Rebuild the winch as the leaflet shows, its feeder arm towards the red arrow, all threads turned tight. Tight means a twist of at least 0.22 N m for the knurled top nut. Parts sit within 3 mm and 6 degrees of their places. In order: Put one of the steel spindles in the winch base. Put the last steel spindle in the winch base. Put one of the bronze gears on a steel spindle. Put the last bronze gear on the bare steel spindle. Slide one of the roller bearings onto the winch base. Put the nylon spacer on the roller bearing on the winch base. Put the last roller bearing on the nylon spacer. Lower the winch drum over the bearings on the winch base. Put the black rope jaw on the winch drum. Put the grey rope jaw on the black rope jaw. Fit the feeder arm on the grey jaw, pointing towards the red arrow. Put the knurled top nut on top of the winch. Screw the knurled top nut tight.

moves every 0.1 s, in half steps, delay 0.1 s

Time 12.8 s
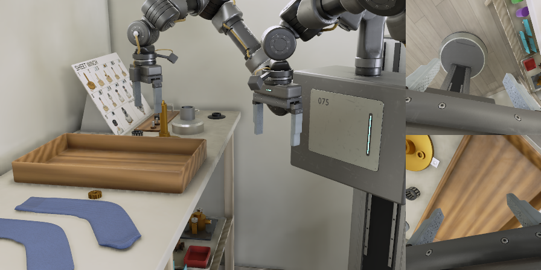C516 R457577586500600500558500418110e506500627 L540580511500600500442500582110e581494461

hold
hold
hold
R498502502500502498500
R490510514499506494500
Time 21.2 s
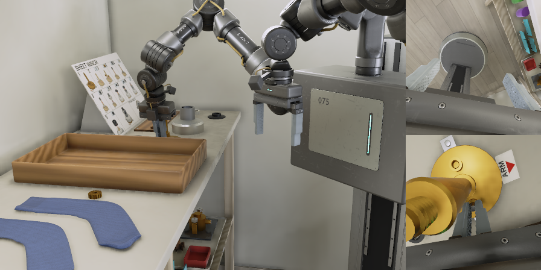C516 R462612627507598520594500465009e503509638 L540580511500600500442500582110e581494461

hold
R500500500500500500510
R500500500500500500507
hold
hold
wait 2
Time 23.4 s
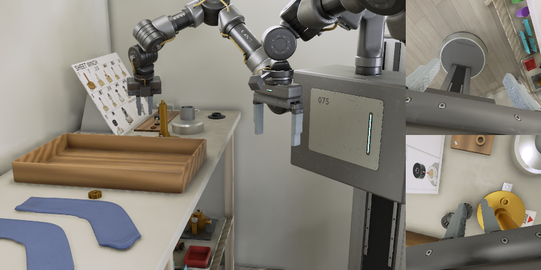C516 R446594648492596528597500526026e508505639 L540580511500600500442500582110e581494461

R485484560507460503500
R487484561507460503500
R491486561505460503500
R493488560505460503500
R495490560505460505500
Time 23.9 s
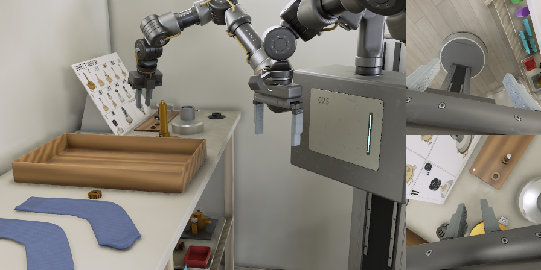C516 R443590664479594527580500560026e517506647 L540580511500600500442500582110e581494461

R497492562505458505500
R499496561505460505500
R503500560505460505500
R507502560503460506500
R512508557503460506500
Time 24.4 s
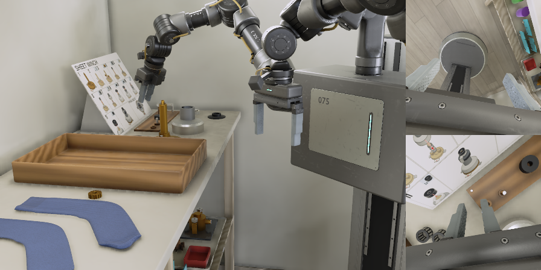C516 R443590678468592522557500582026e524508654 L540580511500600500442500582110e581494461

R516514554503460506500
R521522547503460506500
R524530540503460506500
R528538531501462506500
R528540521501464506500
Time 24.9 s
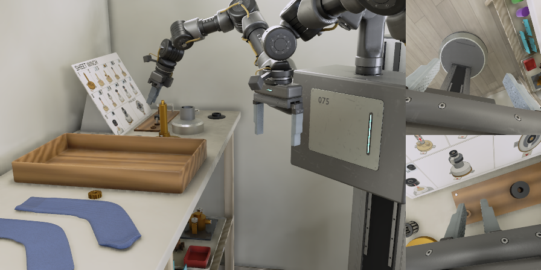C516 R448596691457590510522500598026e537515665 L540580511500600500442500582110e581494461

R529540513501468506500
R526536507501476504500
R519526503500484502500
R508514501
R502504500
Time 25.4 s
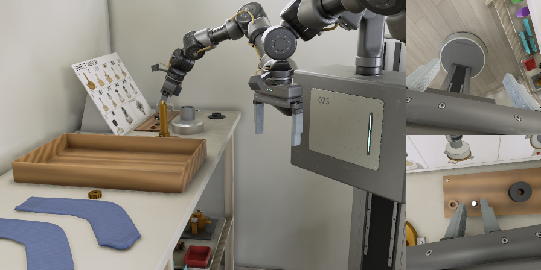C516 R453604693453588501503500600026e542520669 L540580511500600500442500582110e581494461

hold
hold
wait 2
R494508499
R490518500
R490534500
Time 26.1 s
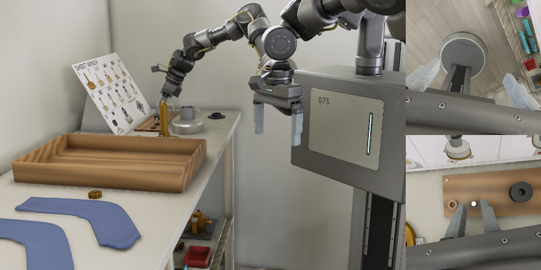C516 R452605693453588502504500600026e541521670 L540580511500600500442500582110e581494461

R494540501
R498534498
R500518500
R502506498
hold
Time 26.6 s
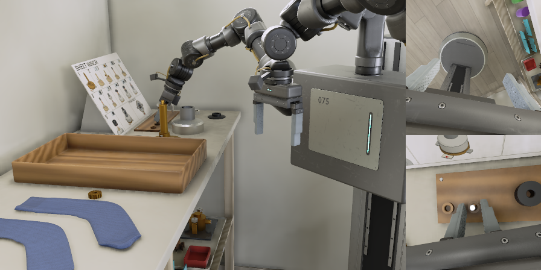C516 R451612693453588502504500600026e539524671 L540580511500600500442500582110e581494461

hold
R500500502500500500474
hold
hold
hold
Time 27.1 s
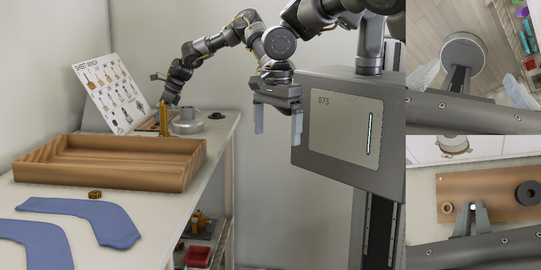C516 R451612693453588502504500600009e539524672 L540580511500600500442500582110e581494461

hold
hold
R500490498
R502478498
R503468493500494500500
R503464485500486500500
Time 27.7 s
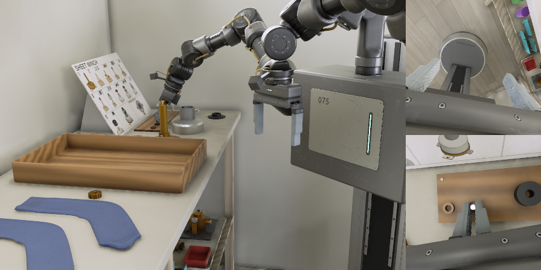C516 R452610693453588502503500600009e540522671 L540580511500600500442500582110e581494461

R508470468500476502500
R513478449500466500500
R517488438500460500500
R519494436500460500500
R518500434498460500500
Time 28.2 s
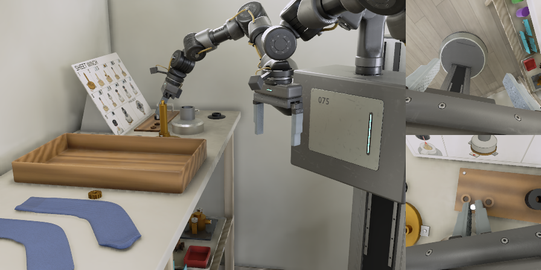C516 R454604682454588490478499598009e544518669 L540580511500600500442500582110e581494461

R519500436498460500500
R519502436498460500500
R521504435500460500500
R519504436500460500500
R521504435500458500500
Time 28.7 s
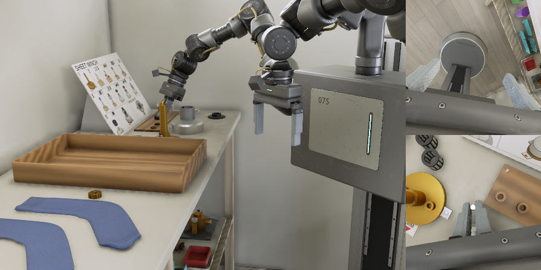C516 R458605668459588476449500586009e545516667 L540580511500600500442500582110e581494461

R521504435500458500500
R521504437500460498500
R519504440500462498500
R518504442498464500500
R514502455498472500500
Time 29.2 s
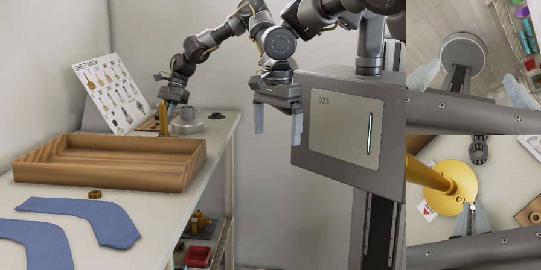C516 R464606650472588463420500561009e542513665 L540580511500600500442500582110e581494461

R512502467500482500500
R507500482
R503500493500498500500
hold
hold
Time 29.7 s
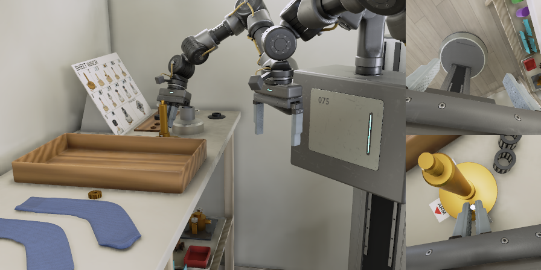C516 R466606644476588460414500551009e541512664 L540580511500600500442500582110e581494461

R500500500
R500504500
R498510498
R498516500
R498516500
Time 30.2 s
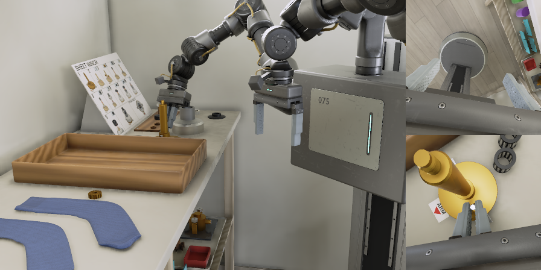C516 R465608645476588460414500551009e540513664 L540580511500600500442500582110e581494461

R500516500
R500514500
R502512500
hold
hold
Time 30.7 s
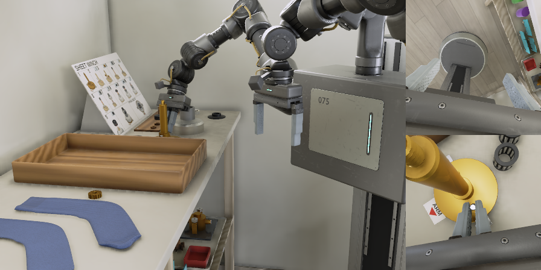C516 R465611645476588460414500551009e539515665 L540580511500600500442500582110e581494461

R500500500500500500510
R500500500500500500507
hold
hold
R500498500500500500510
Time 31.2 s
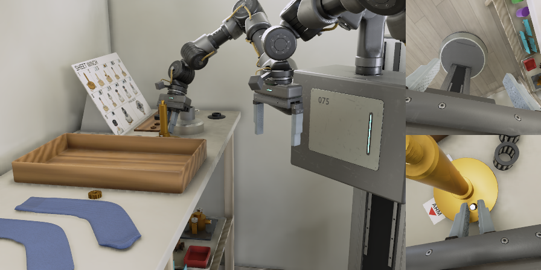C516 R465611645476588460414500551016e539515665 L540580511500600500442500582110e581494461

R505486507
R509472517
R515452528502502500500
R519436537502502500523
R520422553502506498500
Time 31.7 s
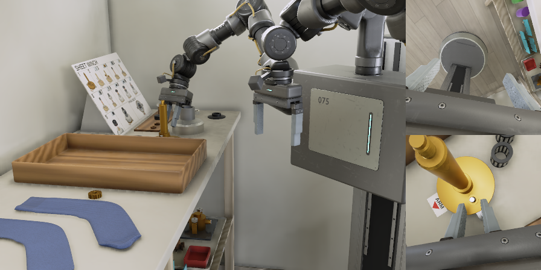C516 R468603650475589461415500552040e544510663 L540580511500600500442500582110e581494461

R519418570504510497500
R520430586504510497500
R520446598506510497500
R522470608504510497500
R523488614506512497500
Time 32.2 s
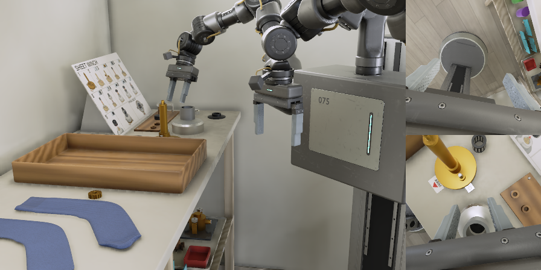C516 R473587672474590466419500559049e549505659 L540580511500600500442500582110e581494461

R523508616503512495500
R521518614505512495500
R520532610506510497500
R520540608506510497500
R521550606506510497500
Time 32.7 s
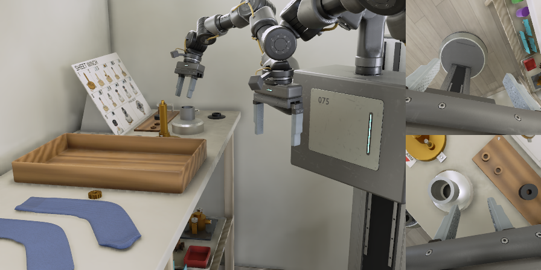C516 R478591697474592470425500566049e545510663 L540580511500600500442500582110e581494461

R521556602505512495500
R517564594505510495500
R515568585504510497500
R511558561504508497500
R507544537
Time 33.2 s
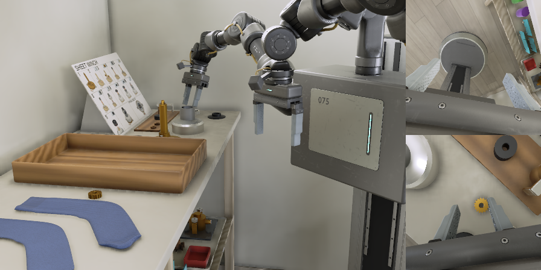C516 R483606721475593475431500572049e537527672 L540580511500600500442500582110e581494461

R503524514
hold
hold
hold
hold
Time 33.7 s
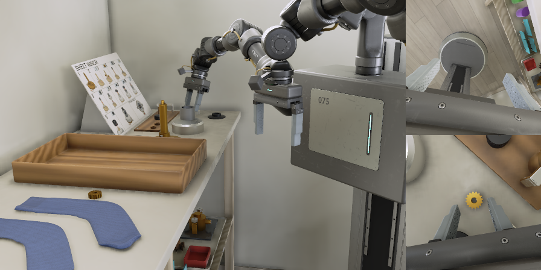C516 R484610724475594477432500573049e535533675 L540580511500600500442500582110e581494461

R493508497
R488516492
R490528492
R495534495
R500530498
R500520500
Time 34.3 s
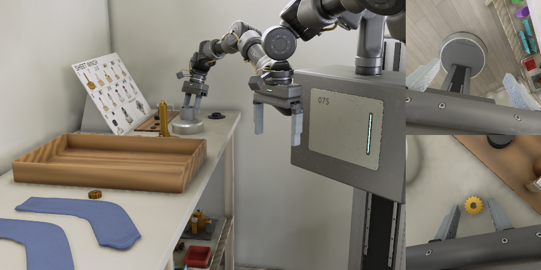C516 R482615723475594477432500573049e535535675 L540580511500600500442500582110e581494461

hold
hold
hold
R500500500500500500460
R500500500500500500460
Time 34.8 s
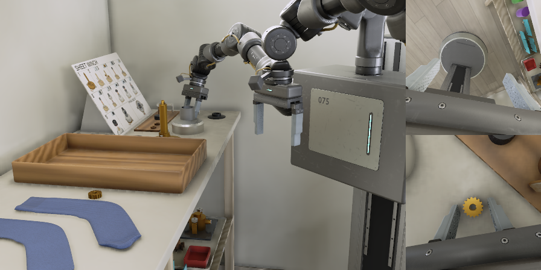C516 R482617723475594477432500573049e534536676 L540580511500600500442500582110e581494461

R500500498500500500460
R502498498500500500465
hold
hold
R500500500
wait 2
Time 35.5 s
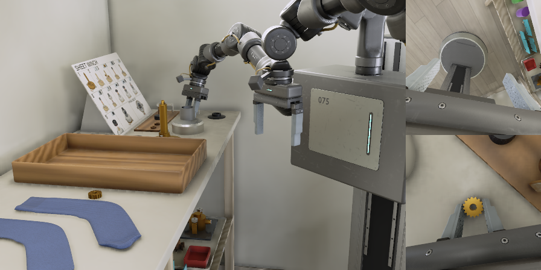C516 R482618723475594477432500573032e534536676 L540580511500600500442500582110e581494461

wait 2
R495484497
R486466490
R464454468500496500500
R444452439500492500500
R436458416500488500500
R438468404500488502500
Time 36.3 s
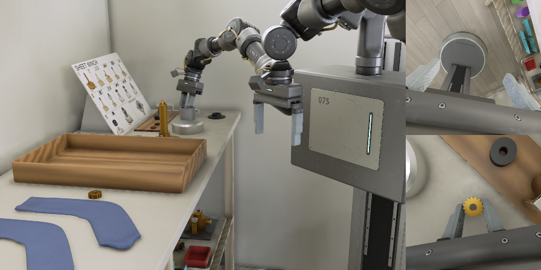C516 R475610717476594476430500572032e532530672 L540580511500600500442500582110e581494461

R444478394500488502500
R452484391498490502500
R459488389498490500500e498466476
R465492384498488500500e500470478
R473496383500488500500e500470478
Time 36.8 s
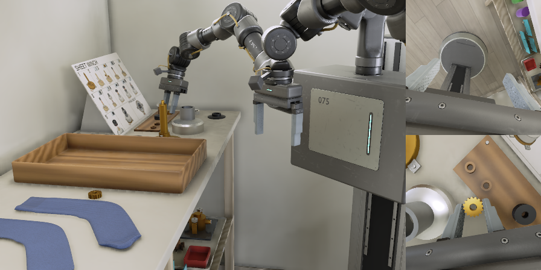C516 R461605688478594474423500564032e529517663 L540580511500600500442500582110e581494461

R480498382500488500500e502472479
R490498380500488500500
R500500380498490500500
R518502385498490500500
R534504396498490500500
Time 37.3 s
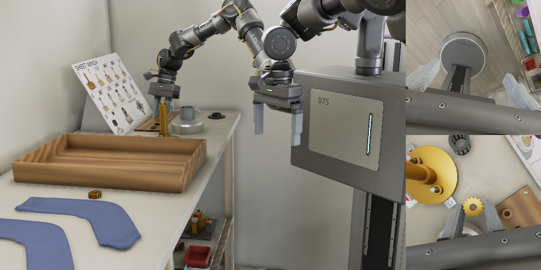C516 R457605658481594472417500556032e531510658 L540580511500600500442500582110e581494461

R541502425500492500500
R539500458
R524498485498498500500
R509500496
hold
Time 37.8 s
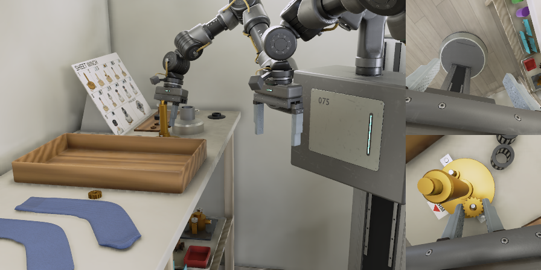C516 R465605645482594471414500552032e536507658 L540580511500600500442500582110e581494461

hold
hold
hold
R502504502
R502512502
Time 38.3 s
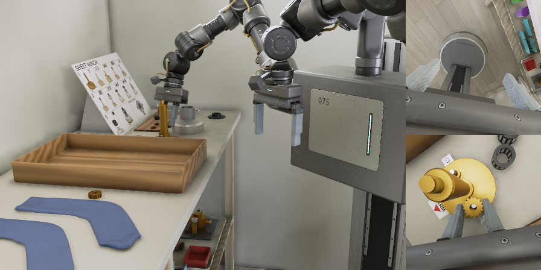C516 R465605645482594471414500552032e536507658 L540580511500600500442500582110e581494461

R500514500
R500514500
R502518500
R502522500
R500520500
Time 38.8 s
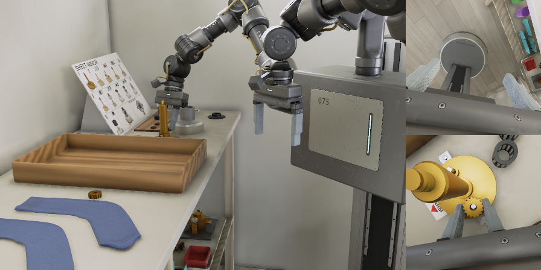C516 R465610645482594471414500552032e534509659 L540580511500600500442500582110e581494461

R500514500
hold
hold
hold
hold
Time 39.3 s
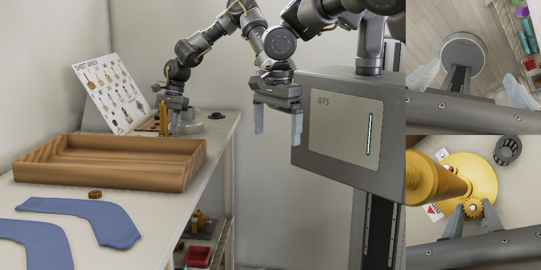C516 R465612645482594471414500552032e533510660 L540580511500600500442500582110e581494461

R500500500500500500510
R500500500500500500507
hold
hold
R502498500500500500510
R505486505
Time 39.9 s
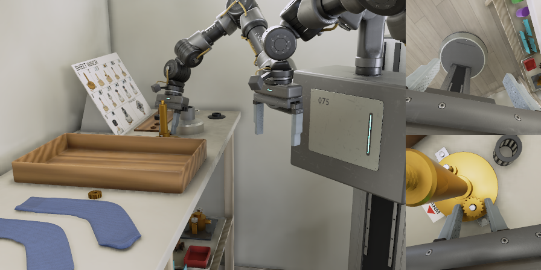C516 R465612645482594470414500552040e533510660 L540580511500600500442500582110e581494461

R508470513
R512452520
R515440524
R513428514
R506420499e533470480
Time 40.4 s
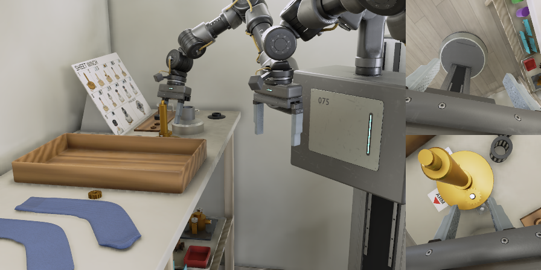C516 R468600649482594470415500552049e540504657 L540580511500600500442500582110e581494461

R495412472e529482491
R486410448e522494500
R478414427e507504507
R476424415e489512508
R473438407e471518509
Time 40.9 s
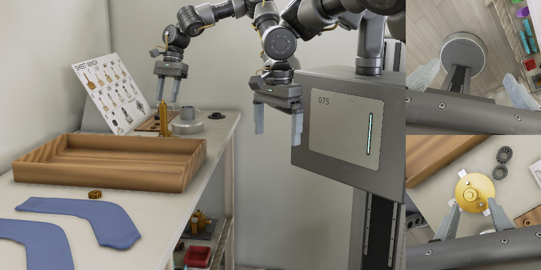C516 R465581638482594471414500552049e545502656 L540580511500600500442500582110e581494461

R470450402e452522507
R469460396500500500500e442514496
R468470392e441498478
R468478390e443486464
R467486388500500500500e441484456
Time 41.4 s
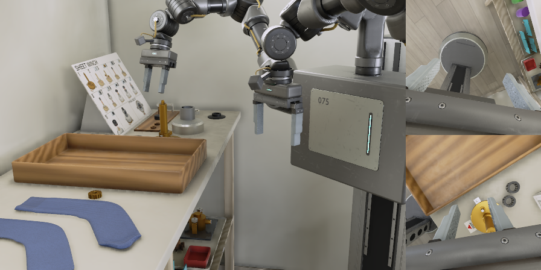C516 R457569610482594471415500552049e531504653 L540580511500600500442500582110e581494461

R467494388
R465502388
R463510389498500500500
R465516388e427504446
R466520390e429508444
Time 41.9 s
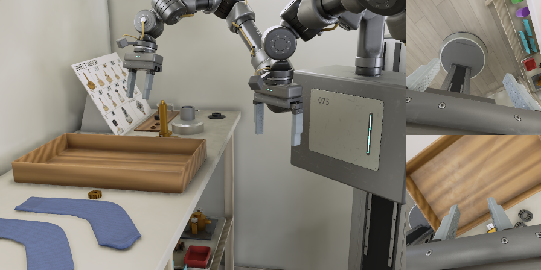C516 R449570585483594472415500552049e519501642 L540580511500600500442500582110e581494461

R466526392e431508435
R466532394e431512433
R468536394e431518431
R469544396e429528432
R467550398498502500500e433530425
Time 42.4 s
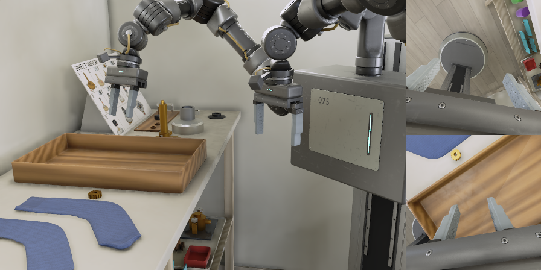C516 R441577558483594472415500552049e501503626 L540580511500600500442500582110e581494461

R468556402e434538427
R469560406e436546426
R472568412e440552430
R472576416e448550426 L500500500
R477584429500500502500e457546433
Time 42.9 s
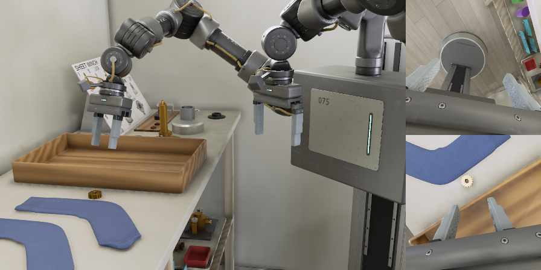C516 R432594533483594471415501553049e482515603 L540580511500600500442500582110e581494461

R481586442
R488574466
R493552485
R497526496
R500510500
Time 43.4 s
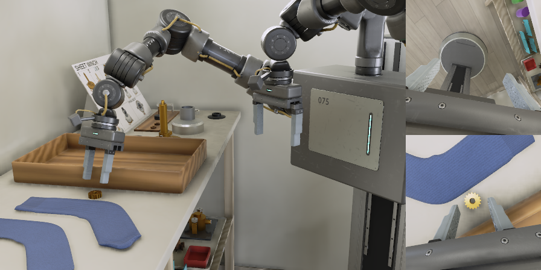C516 R430610525482594472415500553049e476523594 L540580511500600500442500582110e581494461

hold
hold
hold
R499506494
R498516488
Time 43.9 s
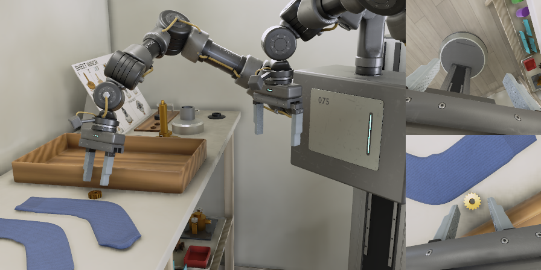C516 R429611524482594471415500553049e476524594 L540580511500600500442500582110e581494461

R498528488
R499534494
R500528498
R500516500
R500506500
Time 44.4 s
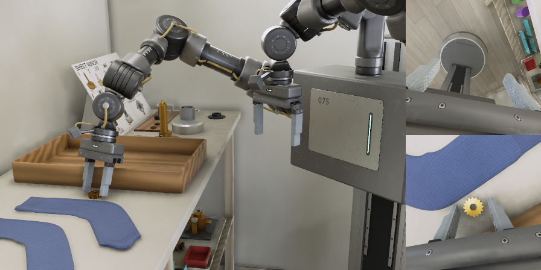C516 R429617523482594472415500553049e474527592 L540580511500600500442500582110e581494461

hold
R502500500
R502500500498500500460
R500500500498500500460
R500500500500500500460
R500500500500500500466
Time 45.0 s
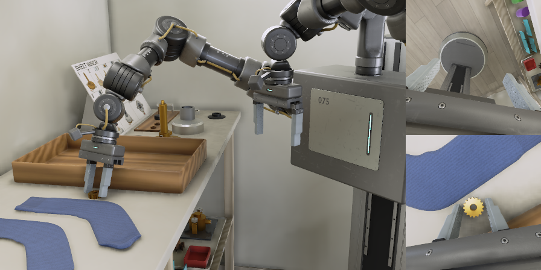C516 R429617523482594471415500553034e474527592 L540580511500600500442500582110e581494461

hold
hold
hold
hold
R500484502502502500500
R501464504502506500500
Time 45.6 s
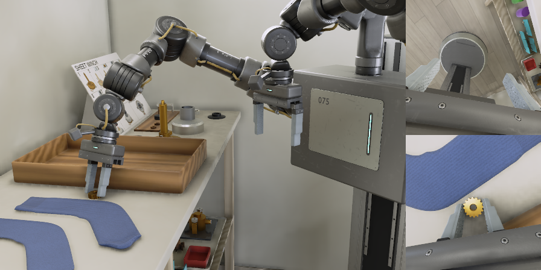C516 R429617523482594471415500553032e474527592 L540580511500600500442500582110e581494461

R501444508500516500500
R505434515500528500500
R506428523500536500500e522464518
R507428527500540500500e518472523
R508430533500542500500e515480526
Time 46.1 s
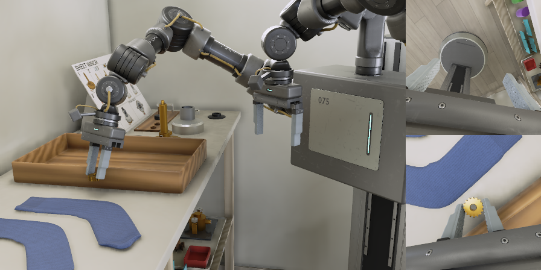C516 R430604526477594475426500567032e478520594 L540580511500600500442500582110e581494461

R507434537500540500500
R510436543500540500500
R513440546502540500500
R516444552502540500500
R516450556502540500500
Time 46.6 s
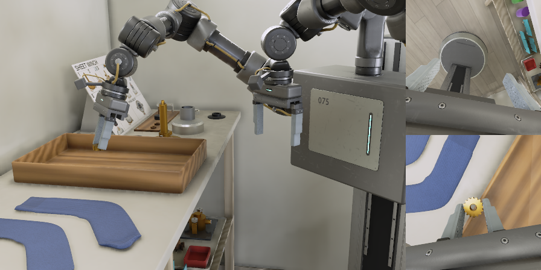C516 R432587537469594485457500590032e484511601 L540580511500600500442500582110e581494461

R517456562500542500500
R518462566500540500500
R519470570500540500500
R519476572502540500500
R522484573502542500500e526482532
